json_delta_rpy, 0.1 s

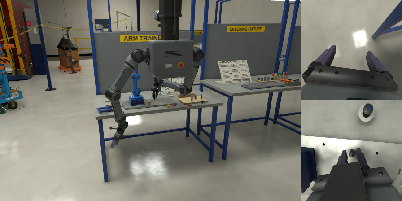R 531 -32 815, 30 8 -95, 26 -97 0, 31. L 133 465 519, -8 46 -88, 87 -40 -28, 94. Base. Camera -1514 554 1456, 92 -24 -31, -26 -97 -2

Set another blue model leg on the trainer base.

{"right": {"position": {"x": -1.2, "y": -0.6, "z": 5.1}}}
